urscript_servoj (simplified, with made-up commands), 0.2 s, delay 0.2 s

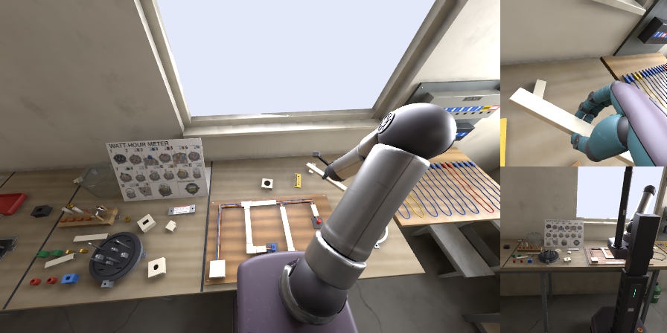R joints 40 42 12 112 33 -17 -16, 517 -258 960, 17 9 -98, 64 -77 4, 18, tips 15 31 124, 23 65 125, 7 64 125, -10 43 56, -22 42 51. Torso joints 793. Base. Head -4 51. Camera 19 147 1673, 63 -4 -77, -7 -100 0
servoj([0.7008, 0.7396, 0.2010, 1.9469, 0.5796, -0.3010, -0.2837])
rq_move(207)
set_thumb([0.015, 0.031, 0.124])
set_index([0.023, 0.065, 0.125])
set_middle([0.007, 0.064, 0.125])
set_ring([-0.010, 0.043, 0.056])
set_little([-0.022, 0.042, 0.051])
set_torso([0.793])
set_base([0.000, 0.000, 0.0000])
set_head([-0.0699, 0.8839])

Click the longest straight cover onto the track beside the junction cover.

servoj([1.0511, 0.7462, 0.6075, 2.2216, -0.0335, -0.3665, -0.3074])
rq_move(245)
set_thumb([0.017, 0.052, 0.117])
set_index([0.022, 0.055, 0.123])
set_middle([0.006, 0.053, 0.120])
set_ring([-0.010, 0.043, 0.055])
set_little([-0.021, 0.042, 0.051])
